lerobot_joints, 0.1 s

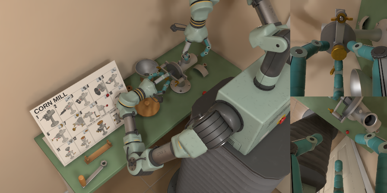R joints 118 24 -91 116 -97 107 -40, 370 -59 339, 0 0 -100, 13 -99 0, 68, tips 0 -42 146, 37 21 146, -36 21 147. L joints 26 27 -30 97 -84 72 124, 451 8 160, -1 -100 -3, -57 3 -82, 38, tips 0 27 147, 23 -14 146, -23 -13 147. Torso joints 382. Base. Camera -194 713 1227, 46 -41 -79, -66 -75 0
{"right_j1.pos": 118.3, "right_j2.pos": 24.0, "right_j3.pos": -90.8, "right_j4.pos": 116.1, "right_j5.pos": -96.5, "right_j6.pos": 107.3, "right_j7.pos": -40.2, "right_grip.pos": 48, "right_thumb_x.pos": 0.0, "right_thumb_y.pos": -41.9, "right_thumb_z.pos": 146.5, "right_index_x.pos": 36.8, "right_index_y.pos": 21.3, "right_index_z.pos": 146.4, "right_middle_x.pos": -36.4, "right_middle_y.pos": 21.1, "right_middle_z.pos": 146.8, "left_j1.pos": 25.5, "left_j2.pos": 27.4, "left_j3.pos": -30.3, "left_j4.pos": 97.5, "left_j5.pos": -84.1, "left_j6.pos": 71.7, "left_j7.pos": 123.6, "left_grip.pos": 27, "left_thumb_x.pos": 0.0, "left_thumb_y.pos": 26.9, "left_thumb_z.pos": 146.5, "left_index_x.pos": 23.3, "left_index_y.pos": -14.0, "left_index_z.pos": 146.3, "left_middle_x.pos": -23.5, "left_middle_y.pos": -13.5, "left_middle_z.pos": 146.5, "t1.pos": 382.4, "forward.pos": 0.0, "left.pos": 0.0, "turn_left.pos": 0.0}

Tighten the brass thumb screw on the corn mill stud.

{"right_j1.pos": 118.3, "right_j2.pos": 24.0, "right_j3.pos": -90.8, "right_j4.pos": 116.1, "right_j5.pos": -96.6, "right_j6.pos": 107.3, "right_j7.pos": -40.2, "right_grip.pos": 48, "right_thumb_x.pos": 0.0, "right_thumb_y.pos": -42.2, "right_thumb_z.pos": 146.3, "right_index_x.pos": 36.5, "right_index_y.pos": 21.2, "right_index_z.pos": 146.3, "right_middle_x.pos": -36.2, "right_middle_y.pos": 20.9, "right_middle_z.pos": 146.1, "left_j1.pos": 25.5, "left_j2.pos": 27.4, "left_j3.pos": -30.2, "left_j4.pos": 97.5, "left_j5.pos": -84.1, "left_j6.pos": 71.7, "left_j7.pos": 123.5, "left_grip.pos": 25, "left_thumb_x.pos": 0.0, "left_thumb_y.pos": 25.0, "left_thumb_z.pos": 146.6, "left_index_x.pos": 21.9, "left_index_y.pos": -13.1, "left_index_z.pos": 146.3, "left_middle_x.pos": -21.5, "left_middle_y.pos": -12.5, "left_middle_z.pos": 146.6, "t1.pos": 382.4, "forward.pos": -0.1, "left.pos": 0.0, "turn_left.pos": 0.0}
